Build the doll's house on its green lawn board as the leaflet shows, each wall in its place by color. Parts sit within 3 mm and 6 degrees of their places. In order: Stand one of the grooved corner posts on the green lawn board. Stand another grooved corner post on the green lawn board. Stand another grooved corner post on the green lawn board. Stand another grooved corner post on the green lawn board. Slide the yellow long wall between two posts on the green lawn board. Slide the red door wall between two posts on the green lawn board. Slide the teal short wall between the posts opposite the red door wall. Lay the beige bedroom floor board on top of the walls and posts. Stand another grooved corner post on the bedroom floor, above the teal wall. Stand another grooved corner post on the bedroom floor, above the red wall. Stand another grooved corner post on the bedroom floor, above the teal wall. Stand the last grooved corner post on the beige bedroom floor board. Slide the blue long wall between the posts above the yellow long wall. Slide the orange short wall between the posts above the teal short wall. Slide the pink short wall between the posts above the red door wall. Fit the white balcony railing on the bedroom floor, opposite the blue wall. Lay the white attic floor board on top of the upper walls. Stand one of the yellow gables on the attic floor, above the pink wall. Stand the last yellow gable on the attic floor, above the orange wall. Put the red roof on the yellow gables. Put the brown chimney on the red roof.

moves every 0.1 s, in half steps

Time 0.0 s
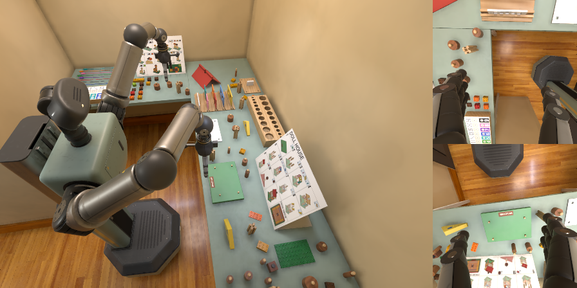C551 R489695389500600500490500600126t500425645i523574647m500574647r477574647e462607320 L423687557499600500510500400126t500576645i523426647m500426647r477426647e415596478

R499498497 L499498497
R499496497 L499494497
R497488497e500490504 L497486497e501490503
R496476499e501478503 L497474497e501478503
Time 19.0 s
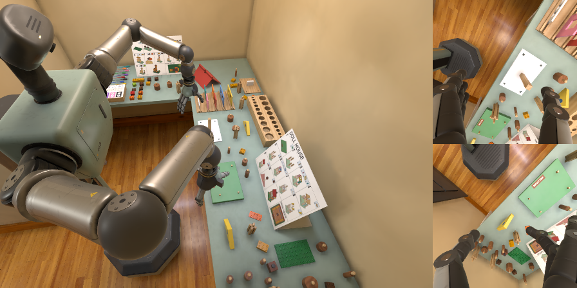C551 R495680339500600500558500581080t500446645i523602629m500544646r477602629e466579276 L466698490500600499581500558126t500576645i523426647m500426647r477426647e401603513

R512564391500552500500t500509500m500489500e480550428
R509564392500550500500t500509500m500495500e476546433
R509566392500550500500t500509500m500495500
R511566393498548499500t500509499m500496500e469558435
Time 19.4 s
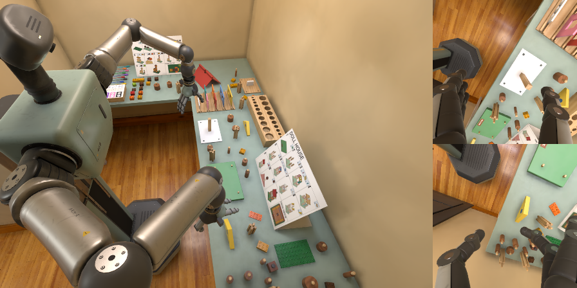C551 R498695315500600500585500553062t500456645i523602629m500535646r477602629e460590260 L466698490500600500581500558126t500576645i523426647m500426647r477426647e401603513

R510564395498544499500t500509499m500496500e467562440
R509562398500540500500t500506500e466550449
R509554409501536498500t500507500i500498501m500488498r500498501e470544461
R507548419499530497500t500501500i500500499m500499500r500500499e476544472
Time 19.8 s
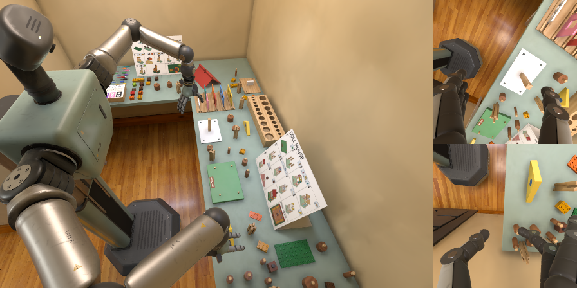C551 R501708294500600500597500525047t500464645i523602630m500529646r477602630e453602249 L466698490500600500581500558126t500576645i523426647m500426647r477426647e401603513

R505540431498522499500t500503500i500501499r500501499e481536478
R505532446498516499500m500505501e487522484
R503524458500514500500e494512493
R501518470500510500500
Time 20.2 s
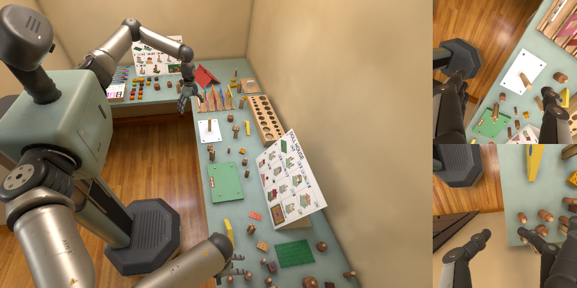C551 R502716281500600500599500510046t500466645i523603629m500530647r477603629e449607245 L466698490500600500581500558126t500576645i523426647m500426647r477426647e401603513

R501510481t500501500
R499504491501502498500
R499500497
hold
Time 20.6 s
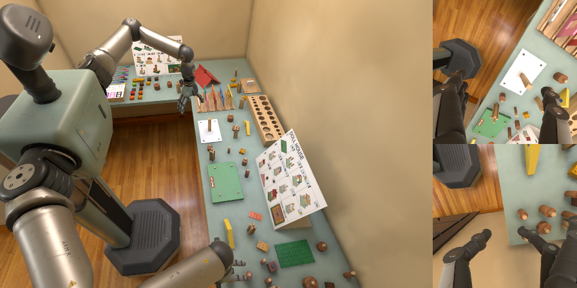C551 R503717279500600500600500508046t500467645i523603629m500531647r477603629e448608244 L466698490500600500581500558126t500576645i523426647m500426647r477426647e401603513

hold
R498498499
hold
R496496499
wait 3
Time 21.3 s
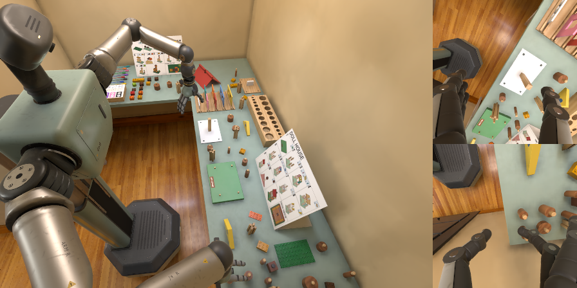C551 R502717279500600500600500508046t500467645i523603629m500531647r477603629e448608244 L466698490500600500581500558126t500576645i523426647m500426647r477426647e401603513

B502501500
B509505501
B519510503
B530515504
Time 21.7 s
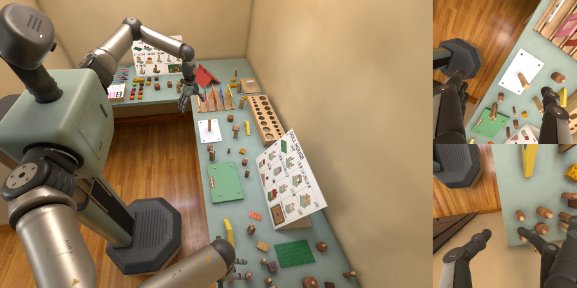C551 R506717281501600501600499508046t500467645i523603629m500531647r477603629e452608246 L468697492500600500581500558126t500576645i523426647m500426647r477426647e404603515

B538519505
B545523506
B549525507
B551526507
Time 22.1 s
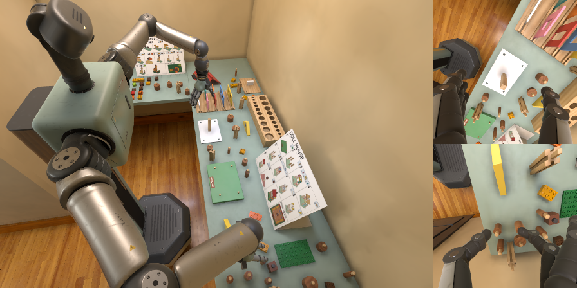C551 R526717295500600500599500510046t500467645i523603629m500531647r477603629e473608260 L485698506500600500580501560126t500576645i523426647m500426647r477426647e420602527

B551527507
B550526506
B546524506
B541521506
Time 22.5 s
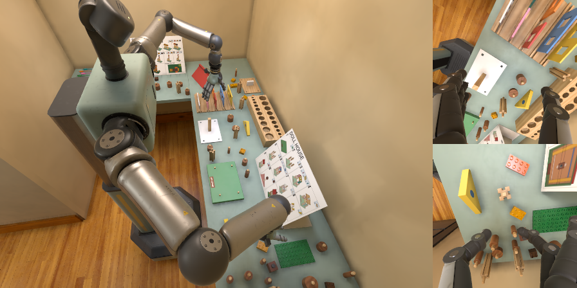C551 R548717312500600500599500512046t500467645i523603629m500531647r477603629e495608275 L503698522500600500579500561126t500576645i523426647m500426647r477426647e436603542

B533517504
B525512503
B515507502
hold
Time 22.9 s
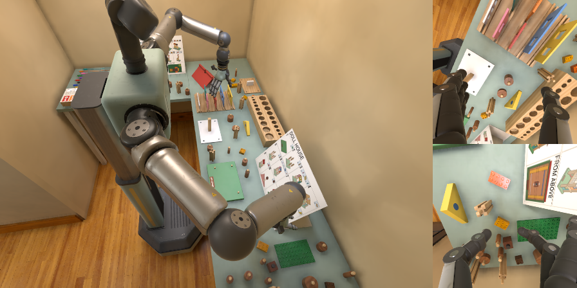C551 R560717321500600500599500513046t500467645i523603629m500531647r477603629e506608282 L512698530500600499578501562126t500576645i523426647m500426647r477426647e445603549

hold
hold
hold
hold
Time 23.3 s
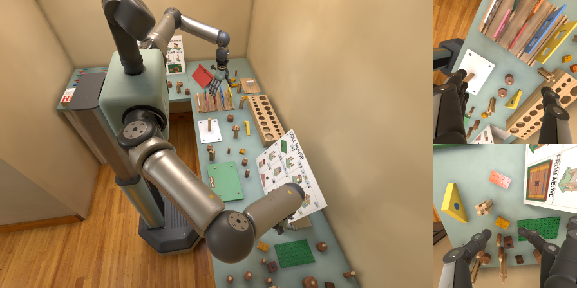C551 R558717320501600500599499513046t500467645i523603629m500531647r477603629e506608283 L511698529500600500578500562126t500576645i523426647m500426647r477426647e445603549

hold
hold
hold
hold
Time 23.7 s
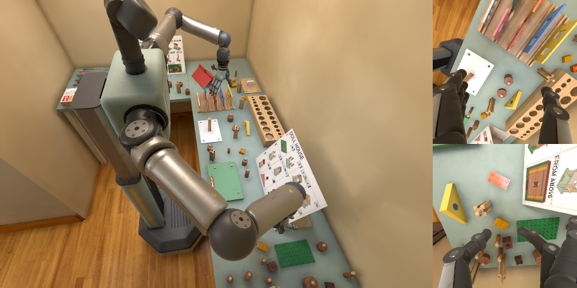C551 R559717321500600500599500513046t500467645i523603629m500531647r477603629e507608283 L512698530500600500578501562126t500576645i523426647m500426647r477426647e445603549

hold
R500502471500502500500
R500506441500506500500
R496508415500510500500e467518470
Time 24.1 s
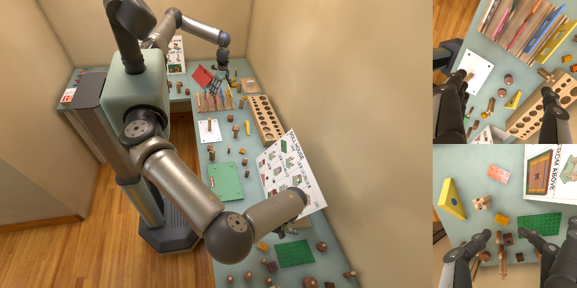C551 R559718315500600500599500511046t500467645i523603629m500531647r477603629e504608281 L512698530500600500578500562126t500576645i523426647m500426647r477426647e445603549

R495508397500512500500
R495508388500516500500
R498508390498516499500
R499508399498514499500
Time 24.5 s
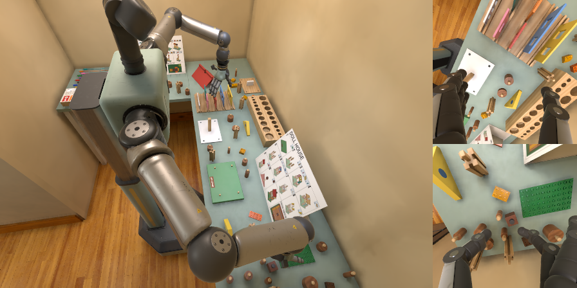C551 R559720291500600500600500500046t500467645i523603629m500531647r477603629e496612275 L512698530500600500578500562126t500576645i523426647m500426647r477426647e445603549

R499508408500514500500
R497506422500512500500
R497504433498508499500
R496502444498506499500e506498501
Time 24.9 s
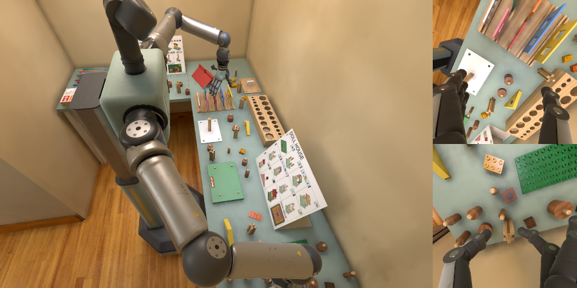C551 R559722274500600500600500492046t500467645i523603629m500531647r477603629e494613273 L512698530500600500578500562126t500576645i523426647m500426647r477426647e446602549

R497502457
R500500471498502499500
R497500481
R498498490500502500500
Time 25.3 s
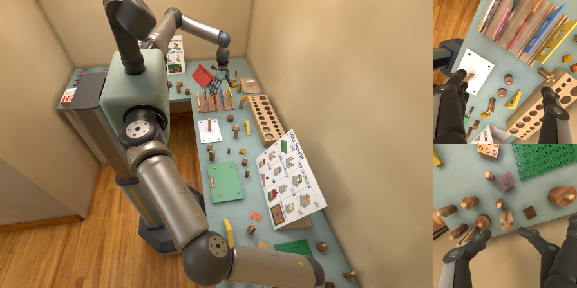C551 R559722267500600500599500490046t500467645i523603629m500531647r477603629e494613273 L512698530500600500578500562126t500576645i523426647m500426647r477426647e445603549

hold
hold
hold
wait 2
R498498504
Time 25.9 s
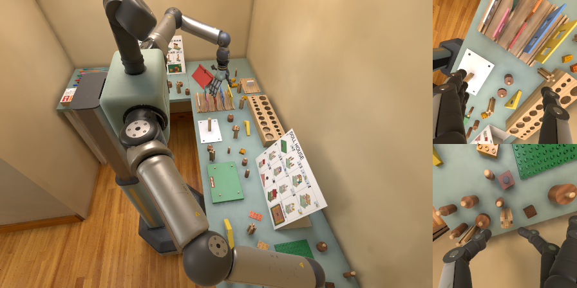C551 R559722266500600500599500489046t500467645i523603629m500531647r477603629e494613273 L512698530500600500578500562126t500576645i523426647m500426647r477426647e445603549

hold
hold
hold
R499522506500496500500t500503500m500496500
R501546513500494500500m500495499
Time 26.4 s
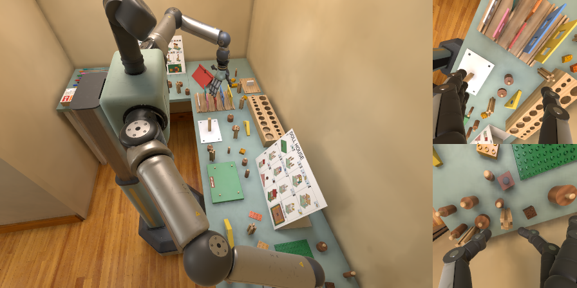C551 R559724267500600500599500490045t500467645i523603629m500530647r477603629e495614274 L512698530500600500578500562126t500576645i523426647m500426647r477426647e446603549

R501554512t500512497i500496504m500481495r500496504
R500548504t500502500i500500501m500498500r500500501
R498536499499500497500t500505499i500499501m500495499r500499501
R496522498t500498501i500501499m500507502r500501499
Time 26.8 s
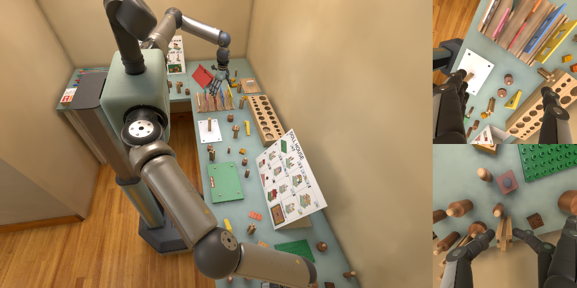C551 R560735268500600500600500492030t500473644i523601630m500521645r477601630e499619277 L512698530500600500578500562126t500576645i523426647m500426647r477426647e445603549

Ri500502498r500502498
R497500501
hold
hold
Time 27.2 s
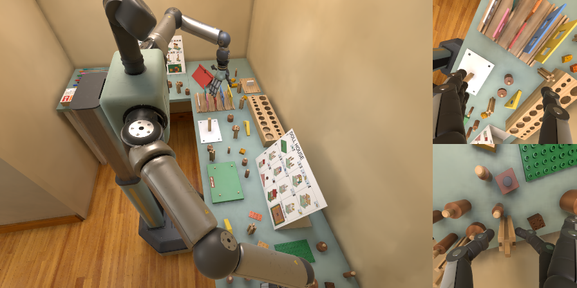C551 R559737268500600500600500492036t500472645i523601631m500526646r477601631e499619277 L512698530500600500578500562126t500576645i523426647m500426647r477426647e445603549

R495498498t500503500i500502498m500497500r500502498
R492498494t500504500m500496500
R493498495t500504500m500496500
Rt500504500m500496500
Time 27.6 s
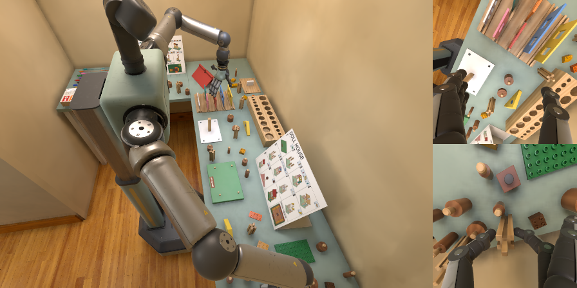C551 R559737267500600500600500492029t500476645i523600631m500522646r477600631e498619276 L512698530500600500578500562126t500576645i523426647m500426647r477426647e445603549

Rt500504500m500496500
Rt500504500m500496500
Rt500504500m500496500
Rt500499500m500499500
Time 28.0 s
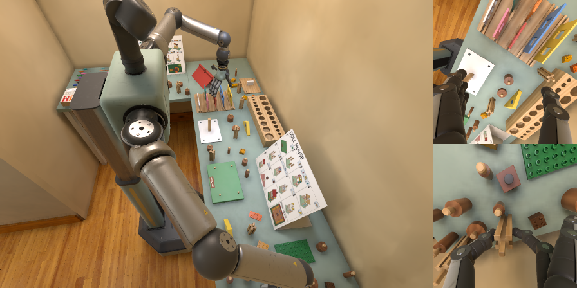C551 R559737267500600500600500492023t500479645i523600631m500519647r477600631e498619276 L512698530500600500578500562126t500576645i523426647m500426647r477426647e445603549

Rt500508497i500501499m500486495r500501499
Rt500517493i500498502m500473487r500498502
Rt500524489i500495504m500465481r500495504
R497494501i500493505m500467482r500493505
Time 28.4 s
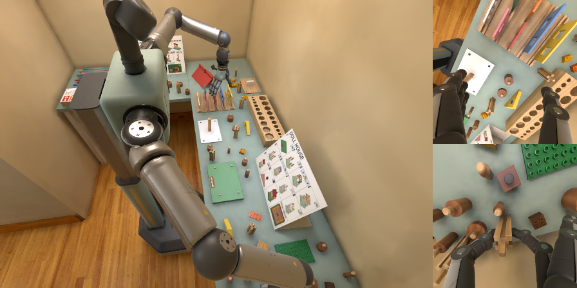C551 R559737267500600500600500492018t500481644i523596635m500516645r477596635e498619276 L512698530500600500578500562126t500576645i523426647m500426647r477426647e445603549

R497468501t500523490i500493505m500467482r500493505
R497438501i500493505r500493505
R497410501i500493504r500493504
R497396507500498500500i500494504m500466482r500494504
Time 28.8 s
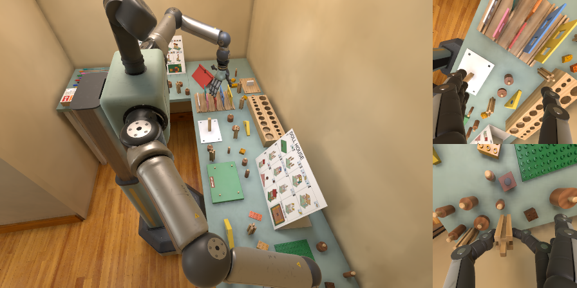C551 R559722267501600500600499492018t500481644i523587641m500517645r477587641e493615273 L512698530500600500578500562126t500576645i523426647m500426647r477426647e445603549

R492396527502486501500
R487408553501474503500i500495502r500495502
R482434580499464502500i500498501m500466481r500498501
R476462599499456502500i500498501r500498501e495484498
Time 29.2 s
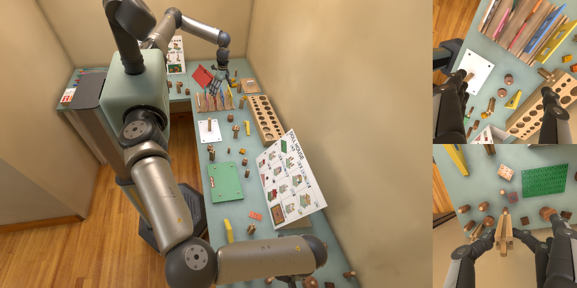C551 R555705280501600500599499513018t500481644i523583643m500517646r477583643e487609269 L512698530500600500578500562126t500576645i523426647m500426647r477426647e446603549

R473482606501452503500i500497501r500497501e505486502
R474492604502452501500e514488508
R473496600502452501500e516494507
R475496596502452501500i500497501r500497501e525496513
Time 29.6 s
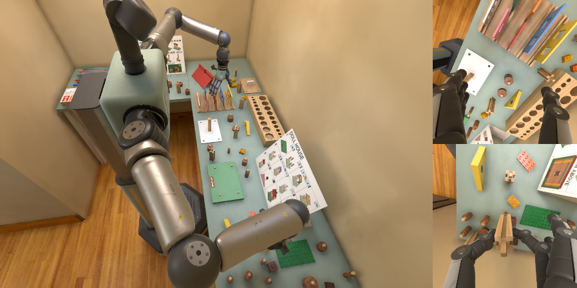C551 R550703303500600500588500548018t500481644i523580644m500517646r477580644e488607270 L512698530500600500578500562126t500576645i523426647m500426647r477426647e446603549

R475498592502452501500e529494517
R476498590502452501500e533492519
R478496591502452501500e538492523
R476496590502454501500e544490530
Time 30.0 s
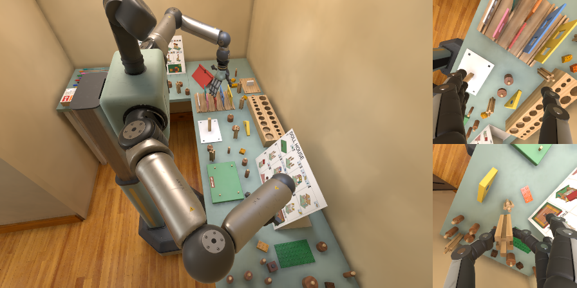C551 R545703323500600500565500576018t500481644i523578645m500517646r477578645e495605274 L512698530500600500578500562126t500576645i523426647m500426647r477426647e446603549

R477498588502454501500e546488534
R477496588503452499500
R475498592503452499500
R476498594502452501500
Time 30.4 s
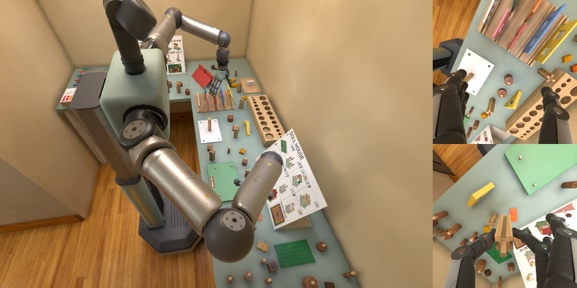C551 R540703343500600501533499594018t500481644i523578645m500517646r477578645e505603282 L512698530500600500578500562126t500576645i523426647m500426647r477426647e446603549

R474496598502452501500
R473498600502454501500e562490569
R473508600501456498500e562494578
R476520588501460498500e555506574
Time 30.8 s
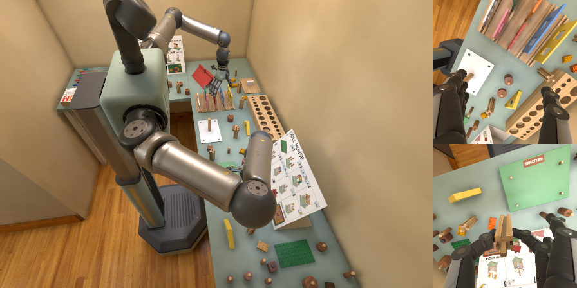C551 R535704364500600501499499600018t500481644i523578645m500517646r477578645e518602296 L512698530500600500578500562126t500576645i523426647m500426647r477426647e446602549

R480538570502468501500e544520568
R486548546502476501500
R492550523503484499500
R495542511
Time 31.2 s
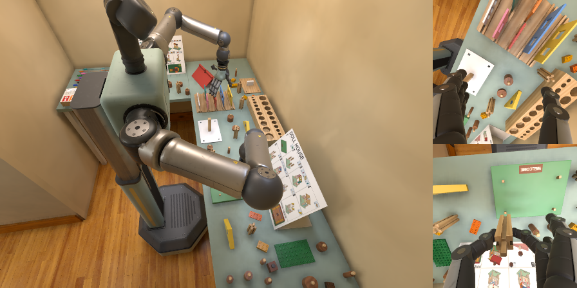C551 R533715374500600501483499599018t500481644i523578645m500517646r477578645e525607308 L512698530500600500578500562126t500576645i523426647m500426647r477426647e445603549

R497532503
R496522500500500500500
R499510497
hold
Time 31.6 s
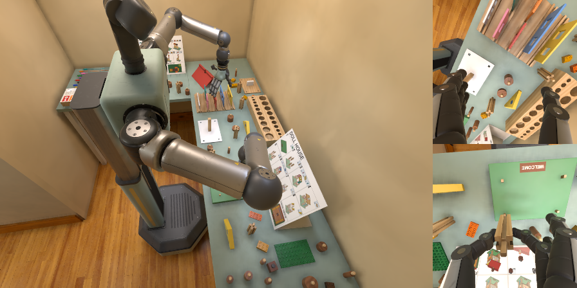C551 R533719374499600501483499599018t500481644i523578645m500517646r477578645e526611309 L512698530500600500578500562126t500576645i523426647m500426647r477426647e445603549

hold
hold
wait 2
R498498495
hold
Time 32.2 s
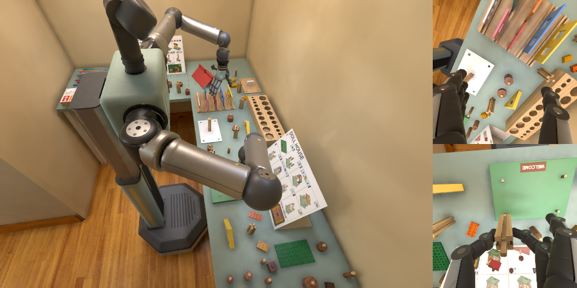C551 R533719374499600501483499599018t500481644i523578645m500517646r477578645e526610309 L512698530500600500578500562126t500576645i523426647m500426647r477426647e445603549

hold
hold
R500516500495500496500
R499534502492502494500
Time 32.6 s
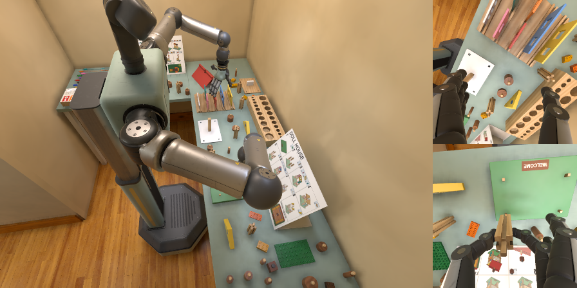C551 R533721374501600499484501599018t500481644i523578645m500517646r477578645e527611310 L512698530500600500578500562126t500576645i523426647m500426647r477426647e445603549

R499534502492502494500
R500526500
R498516499
R497510497
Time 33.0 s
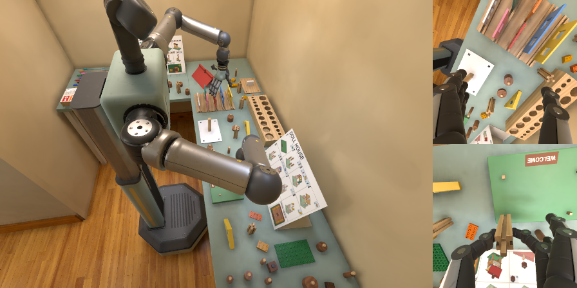C551 R533726374503600496484504599018t500481644i523578645m500517646r477578645e528615314 L512698530500600500578500562126t500576645i523426647m500426647r477426647e445603549

hold
hold
hold
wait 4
R499500497
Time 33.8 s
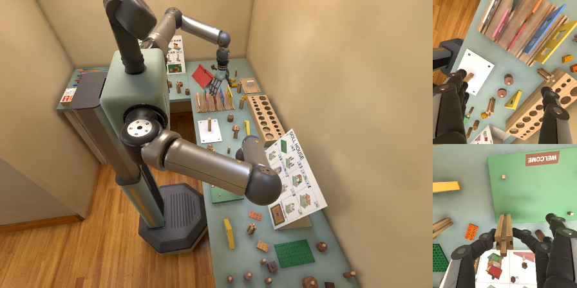C551 R533727374503600496484504599018t500481644i523578645m500517646r477578645e528616314 L512698530500600500578500562126t500576645i523426647m500426647r477426647e445603549

R500504500
R499506502
R500508500
R498508499
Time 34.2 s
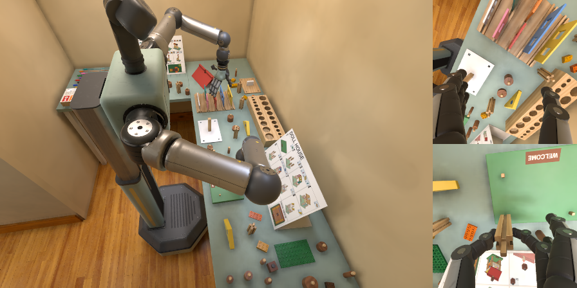C551 R534728375503600496484504599018t500481644i523578645m500517646r477578645e529616315 L512698530500600500578500562126t500576645i523426647m500426647r477426647e445603549

R496508498e503500508
R499508497
R499508497
R498508499
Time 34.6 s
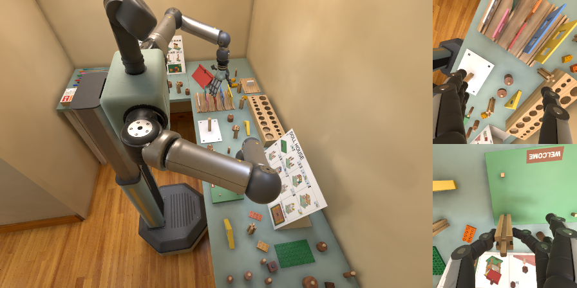C551 R533730375503600496484504599018t500481644i523578645m500517646r477578645e529617316 L512698530500600500578500562126t500576645i523426647m500426647r477426647e445603549

R499510497
R499510497
R496508498
R496506498
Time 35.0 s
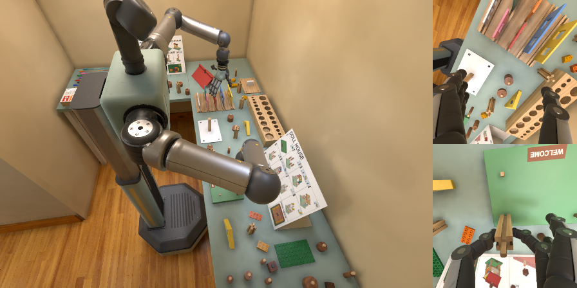C551 R533732375503600496484504599018t500481644i523578645m500517646r477578645e529618316 L512698530500600500578500562126t500576645i523426647m500426647r477426647e445603549

R499498497
R499498497
hold
hold
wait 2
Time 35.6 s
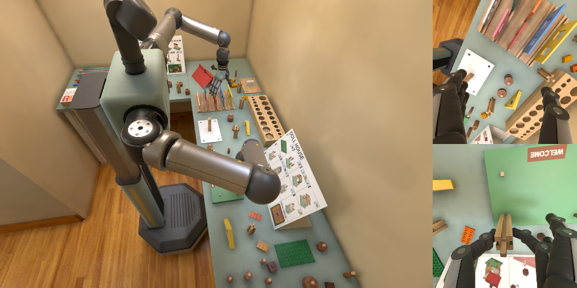C551 R534732375503600496484504599018t500481644i523578645m500517646r477578645e529618316 L512698530500600500578500562126t500576645i523426647m500426647r477426647e445603549

Rt500513495m500478490
Rt500502499m500496499
Rt500499500m500501500
hold
Rt500499500
R496500498m500500499
Rt500496500m500503500
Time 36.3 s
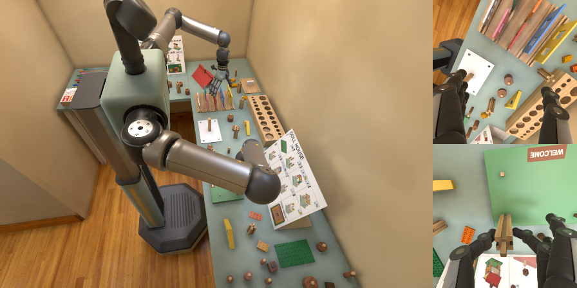C551 R533732375503600496484504599023t500478644i523578645m500519646r477578645e529618316 L512698530500600500578500562126t500576645i523426647m500426647r477426647e445603549

Rt500493500i500511494m500507500r500511494
Rt500493501i500517491m500507501r500517491
Rt500496501
R499488497i500512492r500512492
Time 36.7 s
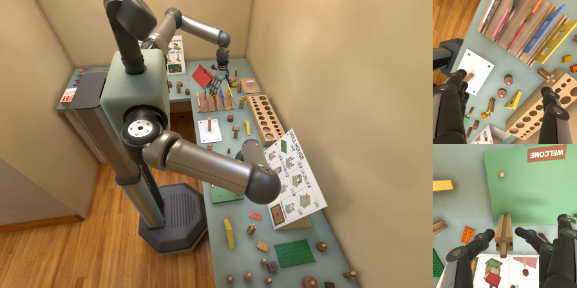C551 R533732375503600496484504599036t500472645i523594637m500526647r477594637e529618316 L512698530500600500578500562126t500576645i523426647m500426647r477426647e445603549

R499460497i500509493r500509493
R496436505499498502500i500507494r500507494
R484422521499490502500i500505496r500505496
R469432545499480502500
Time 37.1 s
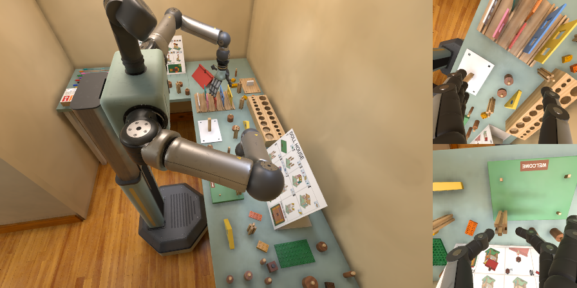C551 R531718378503600497479504598037t500472645i523602630m500527647r477602630e529612316 L512698530500600500578500562126t500576645i523426647m500426647r477426647e445603549

R452464573499466502500e524476570
R439492593501456503500e527494602
R436504601501450503500
R433504602501446503500
